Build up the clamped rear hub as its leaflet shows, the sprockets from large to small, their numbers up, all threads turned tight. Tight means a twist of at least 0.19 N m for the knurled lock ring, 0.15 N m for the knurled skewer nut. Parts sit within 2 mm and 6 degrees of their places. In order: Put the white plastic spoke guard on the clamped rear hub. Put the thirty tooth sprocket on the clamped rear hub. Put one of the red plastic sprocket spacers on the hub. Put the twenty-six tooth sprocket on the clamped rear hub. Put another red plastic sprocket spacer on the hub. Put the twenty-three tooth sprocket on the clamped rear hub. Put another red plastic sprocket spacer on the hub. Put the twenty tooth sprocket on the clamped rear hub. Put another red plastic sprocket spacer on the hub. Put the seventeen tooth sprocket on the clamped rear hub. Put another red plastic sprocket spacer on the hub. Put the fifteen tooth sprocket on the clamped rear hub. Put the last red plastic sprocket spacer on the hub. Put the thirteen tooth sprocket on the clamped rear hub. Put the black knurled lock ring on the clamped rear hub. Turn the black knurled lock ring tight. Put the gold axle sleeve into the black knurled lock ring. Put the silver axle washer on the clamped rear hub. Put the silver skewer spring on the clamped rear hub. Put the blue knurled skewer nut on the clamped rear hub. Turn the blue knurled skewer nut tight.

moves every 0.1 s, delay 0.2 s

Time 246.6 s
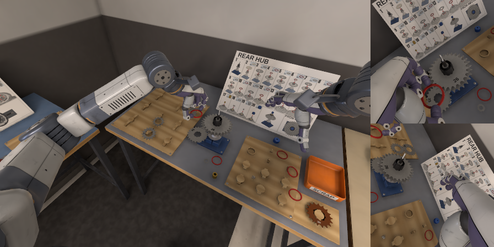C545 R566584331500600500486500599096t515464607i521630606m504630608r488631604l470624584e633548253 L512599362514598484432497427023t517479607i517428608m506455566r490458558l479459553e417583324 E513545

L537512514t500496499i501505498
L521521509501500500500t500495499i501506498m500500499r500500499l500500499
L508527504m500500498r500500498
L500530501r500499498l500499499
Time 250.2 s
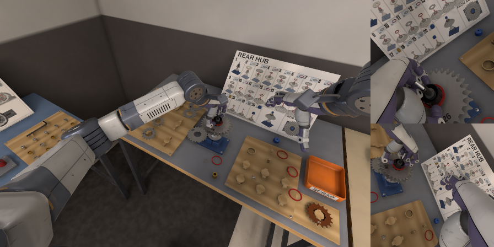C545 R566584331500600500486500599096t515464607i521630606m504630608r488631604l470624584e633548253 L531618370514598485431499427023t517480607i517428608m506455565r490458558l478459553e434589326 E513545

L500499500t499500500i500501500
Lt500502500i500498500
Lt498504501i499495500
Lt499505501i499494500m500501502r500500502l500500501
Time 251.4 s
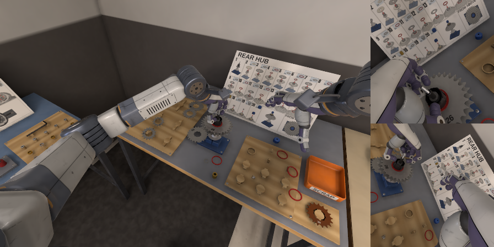C545 R566584331500600500486500599096t515464607i521630606m504630608r488631604l470624584e633548253 L531611370514598485431499427019t516477606i517429607m506456574r490460565l479461559e434587326 E513545

L462482504501499502500t500504501i499497501m500500501r500500501l500500501
L452500505502498502500
L452519505503498503500i499496501r500500501
L461537503503498503500e465511484
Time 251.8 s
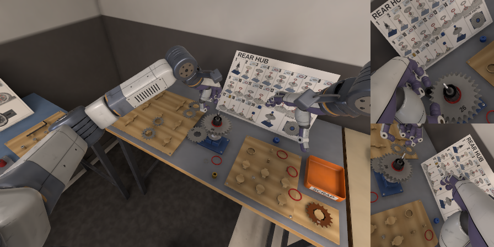C545 R566584331500600500486500599096t515464607i521630606m504630608r488631604l470624584e633548253 L521600371513598487432499427019t517477606i517430607m506456574r490460566l478461559e429582328 E513545

L473550502503498503500
L481556501503498503500
L485558501503499503500
L486558501504498503500
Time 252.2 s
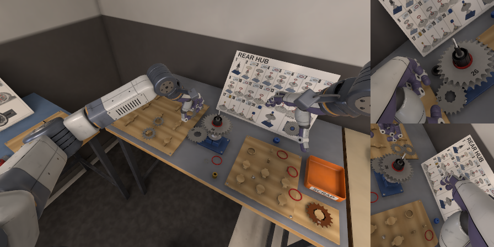C545 R566584331500600500486500599096t515464607i521630606m504630608r488631604l470624584e633548253 L507615373510599491434500425023t516479606i517427608m506456574r490460566l478461560e415586322 E513545

L489545501
L494524499
hold
hold
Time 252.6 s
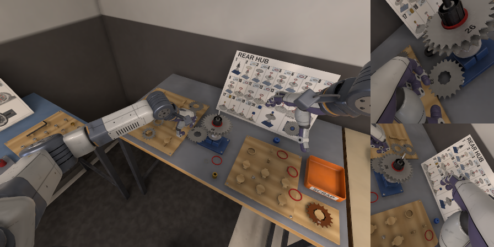C545 R566584331500600500487500599096t515464607i521630606m504630608r488631604l470624584e633548253 L502635373506600495436501423023t516479606i516427608m506456574r490460566l478461560e411594316 E513545

hold
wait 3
L501499501
hold
hold
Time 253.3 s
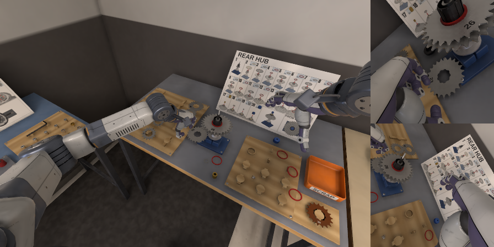C545 R566584331500600500486500599096t515464607i521630606m504630608r488631604l470624584e633548253 L501636373507600496436501423023t516479606i516427608m506456574r490460566l478461560e411595315 E513545

hold
L504508502501506500500
L509516504501513500500
L513521505501516500500
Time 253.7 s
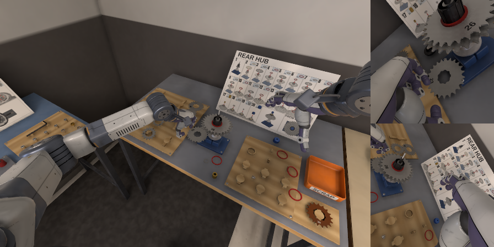C545 R566584331500600500486500599096t515464607i521630606m504630608r488631604l470624584e633548253 L502636373506600496436501423023t516479606i516427608m506456574r490460566l478461560e411595315 E513545

L513520505502516500500
L510517504502512499500
L506513503501508499500
L503512501500504500500
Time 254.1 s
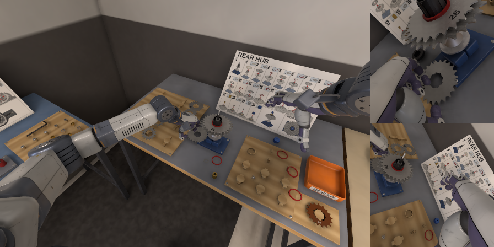C545 R566584331500600500487500599096t515464607i521630606m504630608r488631604l470624584e633548253 L506643375505600496422502437023t516479606i516427608m506456574r490460566l478461560e415596317 E513545

L501511500
L501509499
L500506500
hold
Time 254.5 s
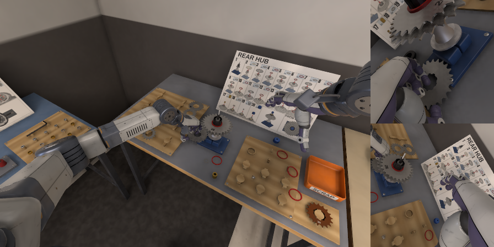C545 R566584331500600500486500599096t515464607i521630606m504630608r488631604l470624584e633548253 L508648376506600496417503444023t516479606i516427608m506456574r490460566l478461560e418598317 E513545

hold
hold
Lt501490500i501510500
L500500500t500497499i500503499m500500499r500500499l501500499
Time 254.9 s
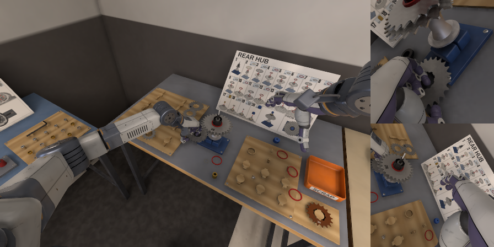C545 R566584331500600500486500599096t515464607i521630606m504630608r488631604l470624584e633548253 L508649376506600496418503443023t516479606i516427608m506456574r490460566l478461560e418598316 E513545

Lt501497500i501503500m501500500r500501500l501500500
Lt500501499i500502499r500500499
Lt500499499i501505499m500500498r500500498l500500499
Lm500500497l500500498
Lt500497499r500500497l500500497
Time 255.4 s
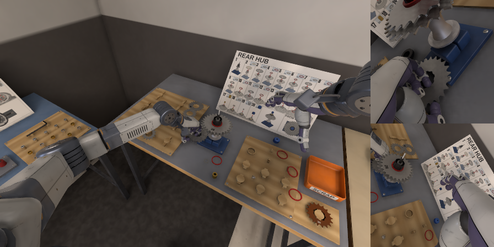C545 R566584331500600500486500599096t515464607i521630606m504630608r488631604l470624584e633548253 L508649376506600496418503443016t517475606i517432607m507456574r490460566l479461559e418598316 E513545

Lt500496499i500504499m500500497r500500497
Lm500500497l500500498
Lt500497499m500500497r500499498l500499498
hold
